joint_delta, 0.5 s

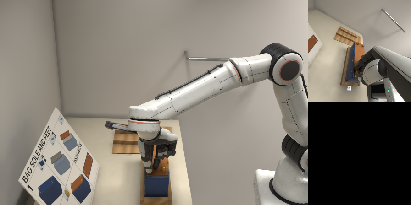R joints -25 22 92 -64 109 97, 567 103 141, 0 0 -100, -18 -98 0, 9, tips 20 53 176, 34 82 178, 9 85 177, -14 58 89, -30 57 80. Torso joints 435. Base. Camera 431 1058 862, 12 -89 -45, -99 -16 4

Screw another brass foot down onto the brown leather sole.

R509293767536010278497t502500501i500499501m500497501r500499505l500499504 B500500500
